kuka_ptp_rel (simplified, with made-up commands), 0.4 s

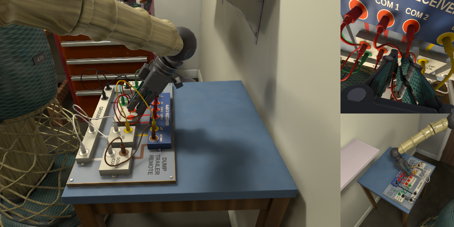R joints 117 28 53 105 136 88 43, 589 -100 78, -57 -13 -81, 24 -97 -1, 10. Torso joints 511. Camera 850 -690 493, -21 79 -58, 97 23 -3

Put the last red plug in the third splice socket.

PTP_REL {A1 -0.12, A2 -0.03, A3 -0.04, A4 -0.03, A5 -0.09, A6 -0.09, A7 -0.01}
GRIP(0.0)
